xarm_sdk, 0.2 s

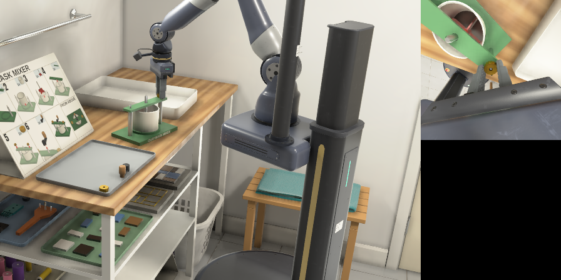R 469 134 131, 0 -1 -100, 91 -41 0, 25. Base. Camera -926 1540 769, 59 -72 -38, -76 -65 7
arm.set_servo_cartesian([468.9, 134.0, 131.4, 180.0, 0.4, 65.6])
arm.set_gripper_position(191)
base.move(0.0, 0.0, 0.0)

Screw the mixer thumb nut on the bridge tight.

arm.set_servo_cartesian([469.0, 134.6, 132.7, 180.0, 0.4, 38.6])
arm.set_gripper_position(269)
base.move(0.3, -0.1, 0.0)
